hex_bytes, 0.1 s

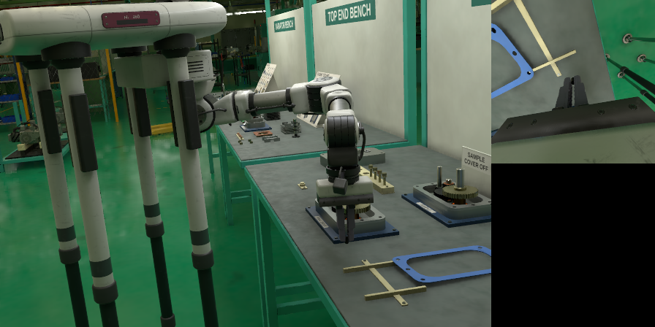R 179 422 1026, 0 100 -1, -100 0 3, 6. Base. Camera 1309, -2 23 97, 100 9 0

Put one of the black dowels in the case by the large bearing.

6F17917B9800800800FFF800800800
